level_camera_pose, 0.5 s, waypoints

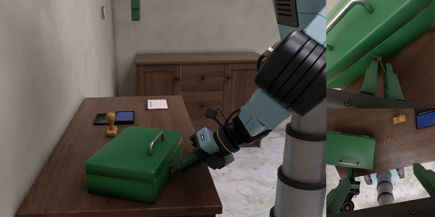R -73 44 955, 0 100 0, -5 0 100, 110. L 39 404 762, -77 61 18, 62 65 45, 12. Camera 1287, 0 31 95, 100 1 0
R482511489500600500495500600110 L510601440423561518562565545012

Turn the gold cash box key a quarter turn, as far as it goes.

L510601441424562519557578474010
